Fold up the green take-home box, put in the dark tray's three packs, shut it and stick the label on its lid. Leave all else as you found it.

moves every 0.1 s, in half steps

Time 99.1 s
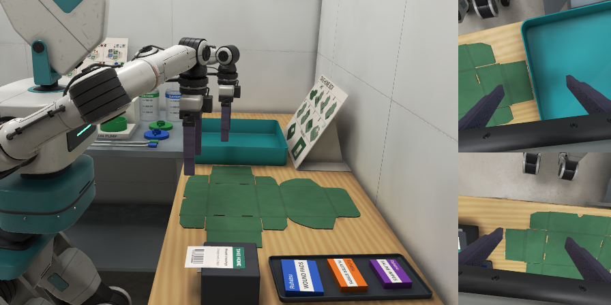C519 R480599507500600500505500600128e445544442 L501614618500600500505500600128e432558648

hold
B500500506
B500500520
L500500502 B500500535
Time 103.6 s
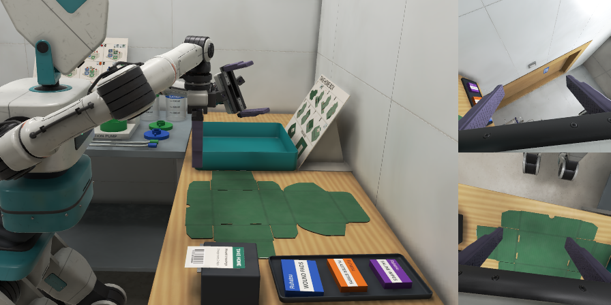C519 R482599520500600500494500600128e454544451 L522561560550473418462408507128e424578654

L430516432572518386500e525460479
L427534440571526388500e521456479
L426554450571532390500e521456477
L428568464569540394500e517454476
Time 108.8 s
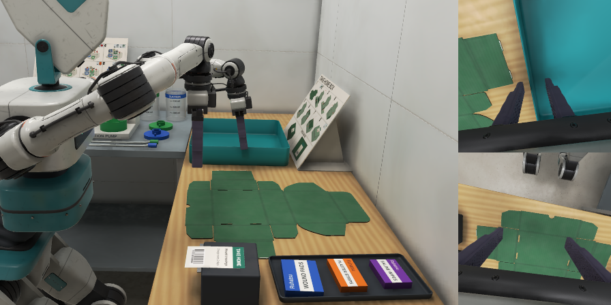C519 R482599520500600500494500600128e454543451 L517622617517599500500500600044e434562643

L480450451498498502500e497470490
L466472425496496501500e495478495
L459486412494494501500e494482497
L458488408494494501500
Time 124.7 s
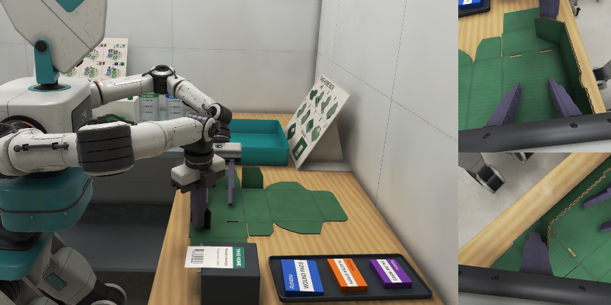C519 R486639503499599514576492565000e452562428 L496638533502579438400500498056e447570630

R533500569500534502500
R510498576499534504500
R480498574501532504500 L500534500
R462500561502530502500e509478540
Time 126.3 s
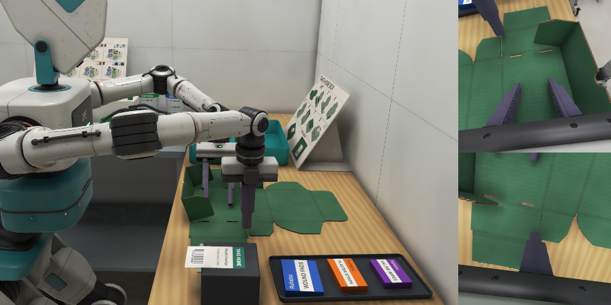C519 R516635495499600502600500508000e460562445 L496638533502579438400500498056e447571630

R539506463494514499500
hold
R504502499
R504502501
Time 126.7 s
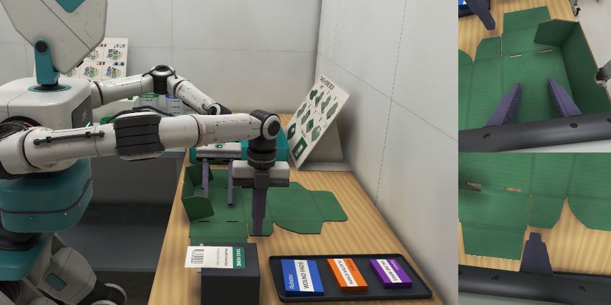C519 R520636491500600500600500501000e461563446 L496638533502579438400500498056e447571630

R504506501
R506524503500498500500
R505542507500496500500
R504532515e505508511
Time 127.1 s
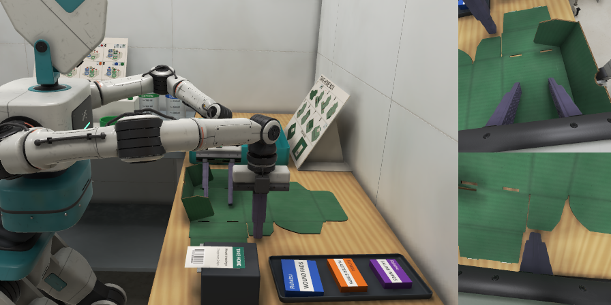C519 R521640491500600499600500503000e461565447 L496638533502579438400500498056e447571630

R501514520e504498515
R502506516
R502502514 L500534500
R502490516
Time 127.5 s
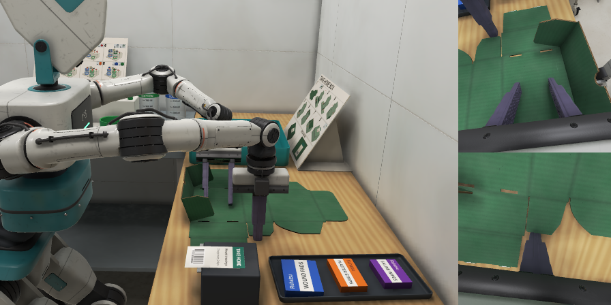C519 R521641492500600498600500503000e462564449 L496638533502579438400500498056e447570629

R502474518
R501462524
R500462532
R502460533
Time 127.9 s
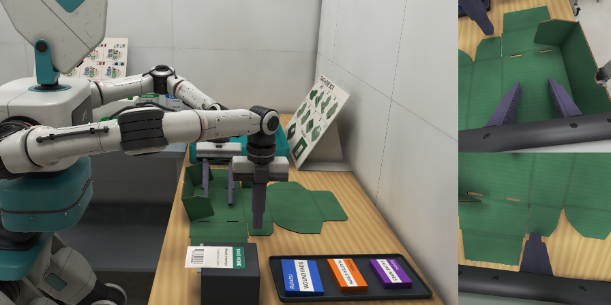C519 R521635496500600499600500503000e462561451 L496638533502579438400500498056e447571630

R502460547
R502470563
R501486571
R500510573
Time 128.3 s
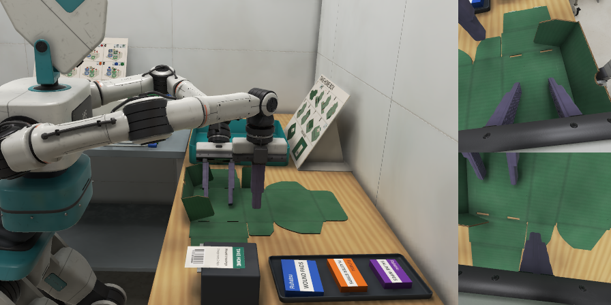C519 R520627509500600499600500503000e463559461 L496638533502579438400500498056e447571630

R501532569
R500552559
R500562542
R503544523
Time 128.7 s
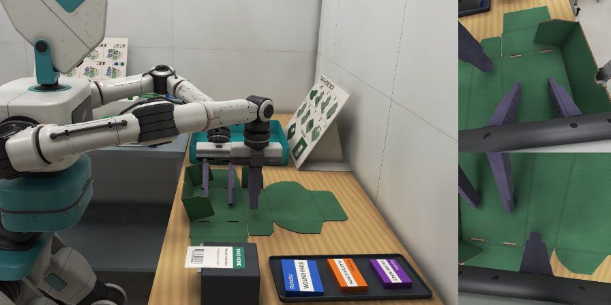C519 R520636522500600499600500503000e465565472 L496638533502579438400500498056e447571630

R505512507
R504472501
R504442499502500500540
R501434490502500500540
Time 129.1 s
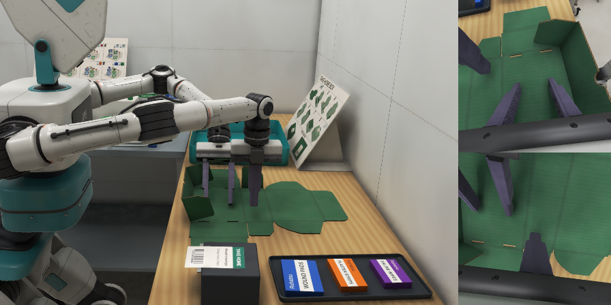C519 R520631523500600500600500503000e464563473 L496638533502579438400500498056e447571630

R499440480500500500540
R493450461500500502540
R490462450500500502540e490468454
R497480465500500502540
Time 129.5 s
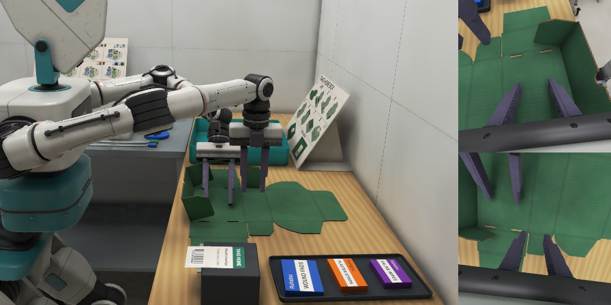C519 R518619515501600500600499503044e462556466 L496638533502579438400500498056e447571630

R500496488500500502540
R502504498500500502540
R504504501500500500540
R504504501500500500522
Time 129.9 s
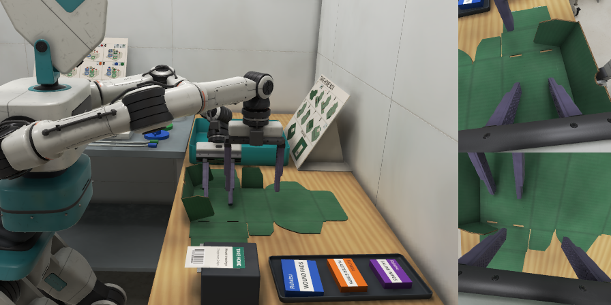C519 R518618514500600500600500503123e462555464 L496638533502579438400500498056e447571630

hold
hold
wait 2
R506506499
hold
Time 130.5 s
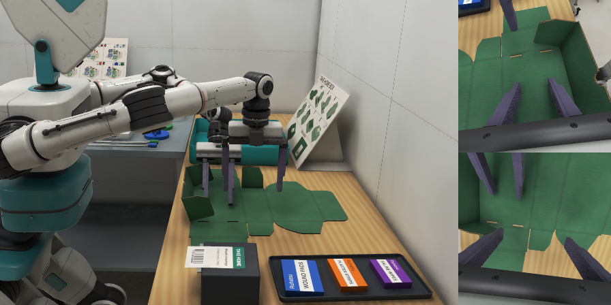C519 R518618514500600500600500503126e462555464 L496638533502579438400500498056e447571630

hold
hold
R506510487500500500460
R510518473500500500460
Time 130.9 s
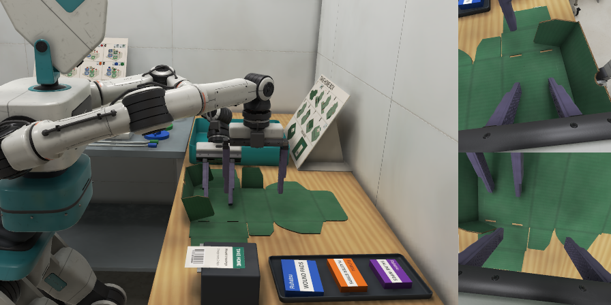C519 R519620512501600500600499503126e462555464 L496638533502579438400500498056e447571630

R510520467500500502460
R510518467
R510518467500498500460
R510522467500500500460
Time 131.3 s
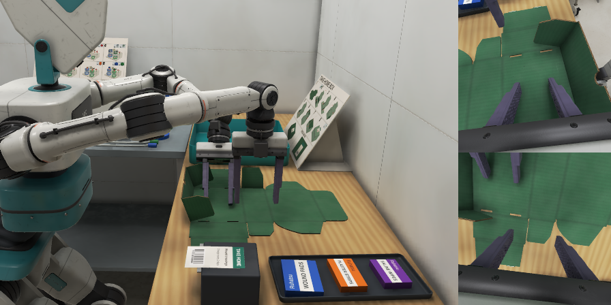C519 R520623505500600500600500504086e462557458 L496638533502579438400500498056e447571630

R509528463500500500460
R510536457500500500460
R507554444500500500460
R506566436500500502462
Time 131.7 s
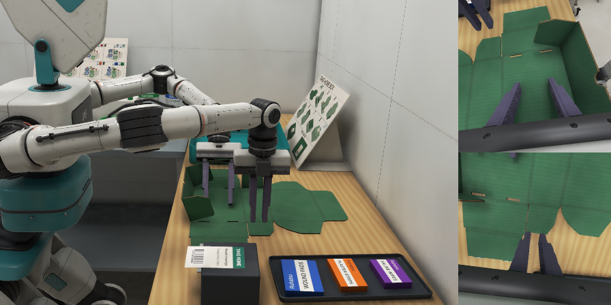C519 R521632494501600500600499503007e461561451 L496638533502579438400500498056e447571630

R504546456
R502518486
hold
hold
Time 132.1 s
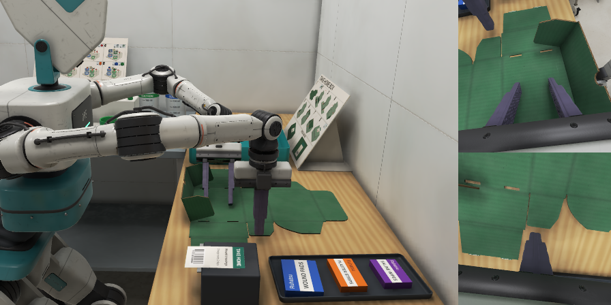C519 R521636491500600500600500504000e461563447 L496638533502579438400500498056e447571630

R504524503
R503542508
R502536518
R501514524
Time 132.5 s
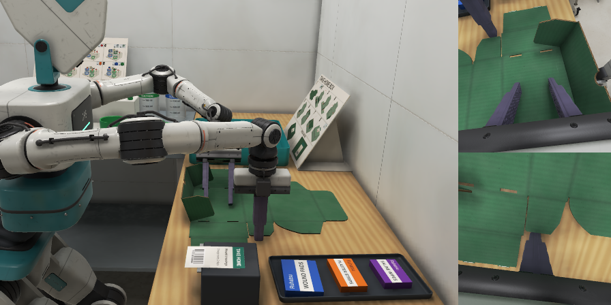C519 R521641492500600499600500503000e462566448 L496638533502579438400500498056e447570630

R502508518
R502506518
R502492518
R501476522
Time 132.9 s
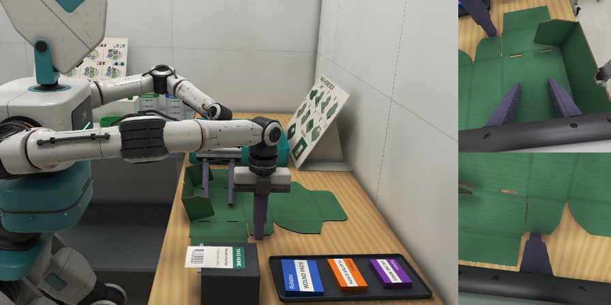C519 R522640493500600498600500503000e462565449 L496638533502579438400500498056e447570630

R500464528
R499462534
R502460531
R502458545e499476536
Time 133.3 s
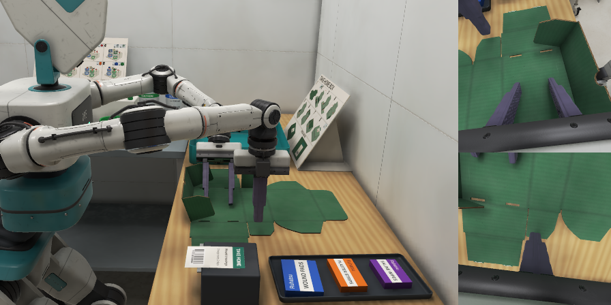C519 R521632499500600500600500504000e462562453 L496638533502579438400500497056e447570630

R500468563
R501488571
R500512573
R501532569
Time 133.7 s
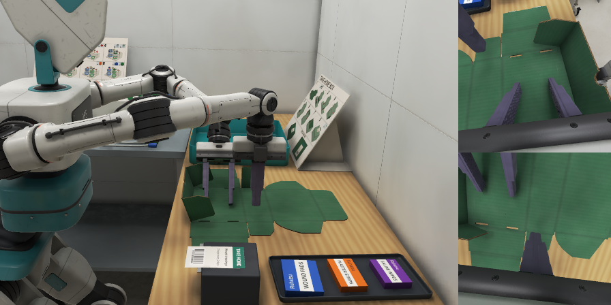C519 R520629516500600500600500503000e464560466 L496638533502579438400500497056e447571630

R501552557
R503560541
R503542521
R503512506
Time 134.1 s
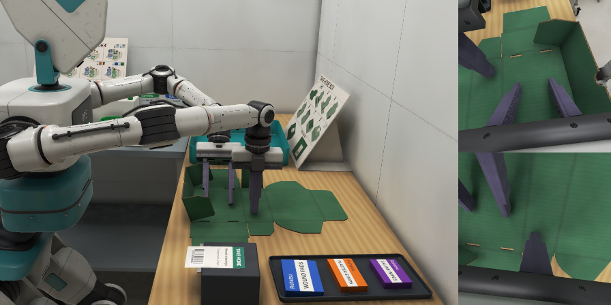C519 R520638523500600500600500503000e465566473 L496638533502579438400500497056e447570630

R504472501
R504442501500500500540
R501434492500500500540
R497442479500500500540
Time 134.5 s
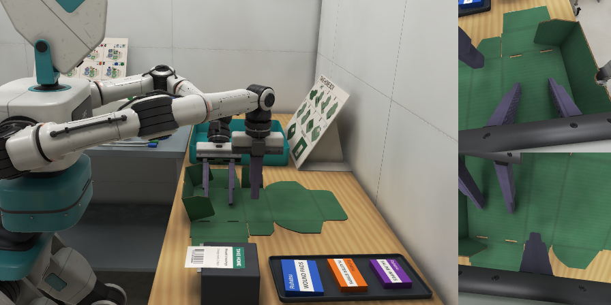C519 R520626522500600500600500503000e464561474 L496638533502579438400500497056e447570630

R493452459500500500540
R493462449500500502540
R497478465500500502540
R500496488500500502540
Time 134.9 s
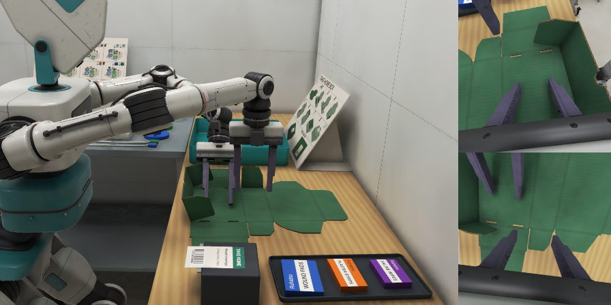C519 R518618514500600500600500503071e462556465 L496638533502579438400500497056e447570630

R502504498500500500540
R504504499500500500536
hold
R502506498500500502460
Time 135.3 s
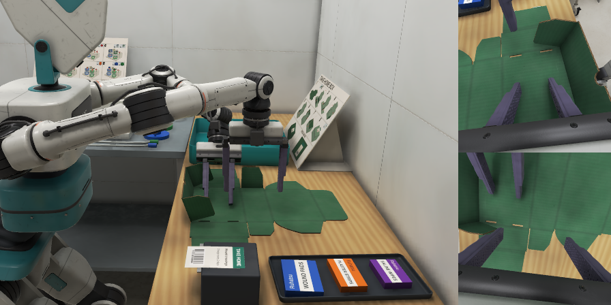C519 R518618514500600500600500504126e462556465 L496638533502579438400500497056e447570630

R506512487500500502460
R509516475500500500460
R512518469
R510518467500500500460
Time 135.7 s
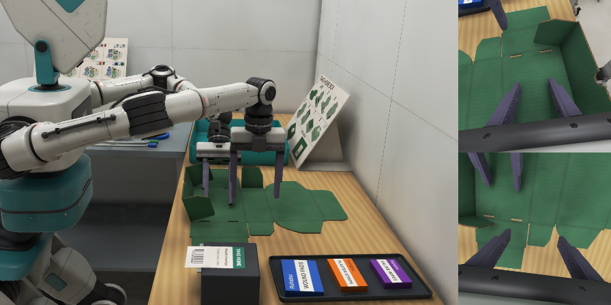C519 R520621509501600500600499504086e462557461 L496638533502579438400500497056e447570630

R510520467500500502460
R510522467500498502460e498504482
R511528463500498500460e497504475
R510534457500500500462
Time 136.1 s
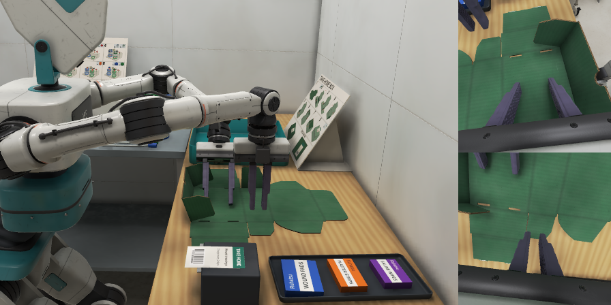C519 R521626501500600500600500504008e462558456 L496638533502579438400500497056e447571630

R510554443
R506566436
R504548458
R502518486
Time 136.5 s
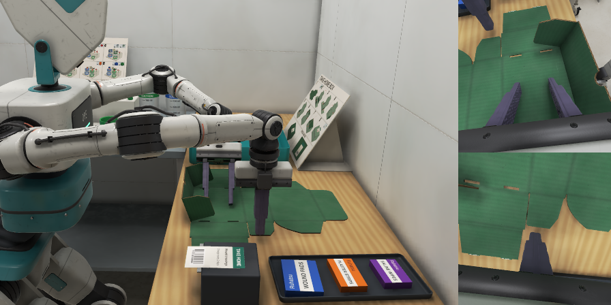C519 R522636491500600500600500504000e461563448 L496638533502579438400500497056e447571630

hold
hold
hold
hold
R504524503
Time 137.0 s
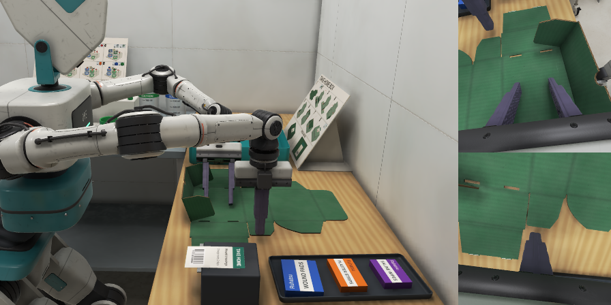C519 R522636491500600500600500504000e461563448 L496638533502579438400500497056e447571630

R503542506
R501536510
R502514514
R502508518
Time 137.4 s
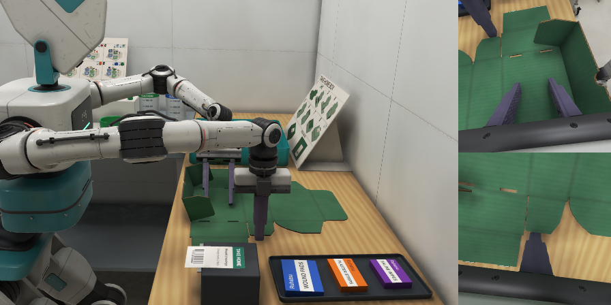C519 R522641493500600499600500504000e462565449 L496638533502579438400500497056e447571630

R501508520
R502508518
R502506518
R501492520
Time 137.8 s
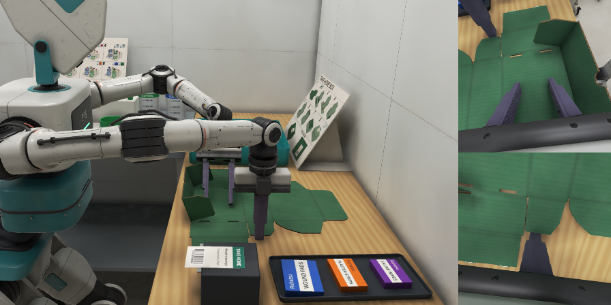C519 R522641493500600498600500503000e462565450 L496638533502579439400500497056e447571630

R501476524506498501500
R500464530
R497464534
R502462533
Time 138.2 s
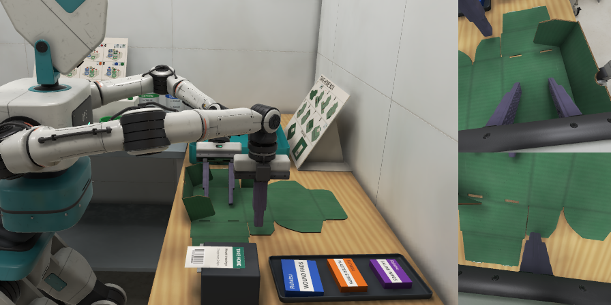C519 R521634498500600499600500505000e462563452 L496638533502579438400500497056e447571630

R502456545
R500468561
R499488568
R499512570
